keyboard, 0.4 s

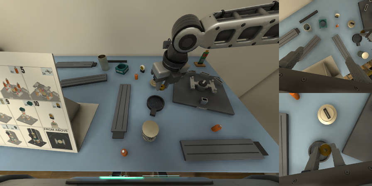R 94 283 275, -6 99 16, 94 0 33, 28. L -197 3 347, 18 97 18, 70 0 -71, 110. Base. Head 0 50. Camera 365, 0 77 64, 100 0 0

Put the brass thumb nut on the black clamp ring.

R> d98 r14 w22 i1 e16 x3
